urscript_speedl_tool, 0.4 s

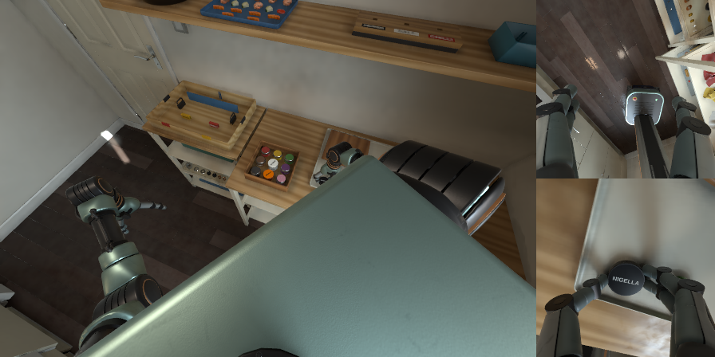R 286 804 429, 1 100 1, 100 -1 6, 47, tips 0 -33 145, 12 30 146, -12 32 147. L -478 678 198, 0 100 0, 82 0 58, 126, tips 0 75 145, 12 -74 147, -12 -74 147. Base. Camera 1684, 0 88 48, 100 0 0

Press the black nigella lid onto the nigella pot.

speedl(in_tool([0.004, -0.018, -0.085, 0.00, 0.00, -0.02]), a=5) # right
rq_move(191) # right
set_thumb([0.000, 0.000, 0.000]) # right
set_index([0.000, 0.000, 0.000]) # right
set_middle([0.000, -0.004, -0.001]) # right
speedl(in_tool([0.000, 0.001, 0.000, 0.00, 0.00, 0.00]), a=5) # left
rq_move(0) # left
set_thumb([0.000, 0.000, 0.000]) # left
set_index([0.000, 0.000, 0.000]) # left
set_middle([0.000, 0.000, 0.000]) # left
set_base([0.000, 0.000, 0.000])
